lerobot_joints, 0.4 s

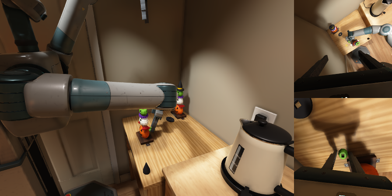R joints 81 4 -109 67 -72 68 86, 592 68 15, -27 15 -95, -48 -88 -1, 48. L joints 152 -16 147 48 33 109 139, 612 181 713, 6 -3 -100, -48 -88 0, 128. Torso joints 713. Base. Camera 253 -659 577, 36 85 -38, 92 -40 -3
{"right_j1.pos": 80.6, "right_j2.pos": 4.2, "right_j3.pos": -108.5, "right_j4.pos": 66.8, "right_j5.pos": -72.3, "right_j6.pos": 68.5, "right_j7.pos": 85.8, "right_grip.pos": 38, "left_j1.pos": 151.8, "left_j2.pos": -16.1, "left_j3.pos": 146.6, "left_j4.pos": 48.1, "left_j5.pos": 32.9, "left_j6.pos": 108.6, "left_j7.pos": 139.4, "left_grip.pos": 100, "t1.pos": 712.8, "forward.pos": 0.0, "left.pos": 0.0, "turn_left.pos": 0.0}

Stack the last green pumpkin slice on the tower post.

{"right_j1.pos": 81.7, "right_j2.pos": 4.6, "right_j3.pos": -108.1, "right_j4.pos": 68.1, "right_j5.pos": -71.9, "right_j6.pos": 69.1, "right_j7.pos": 86.5, "right_grip.pos": 38, "left_j1.pos": 151.8, "left_j2.pos": -16.2, "left_j3.pos": 146.6, "left_j4.pos": 48.2, "left_j5.pos": 32.9, "left_j6.pos": 108.5, "left_j7.pos": 139.4, "left_grip.pos": 100, "t1.pos": 712.9, "forward.pos": -0.1, "left.pos": 0.0, "turn_left.pos": 0.0}
